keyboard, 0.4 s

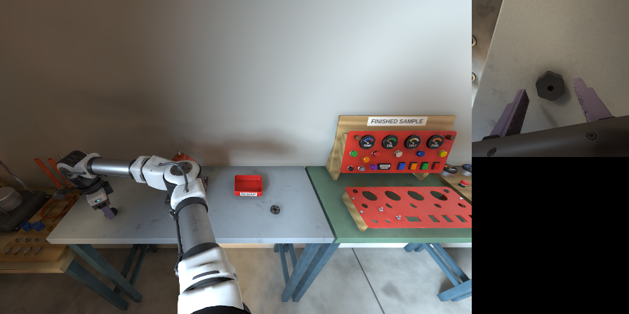R -474 587 419, 1 100 0, -64 0 76, 62. Base. Camera 1472, 0 63 78, 100 0 0

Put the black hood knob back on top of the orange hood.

> f17 e3
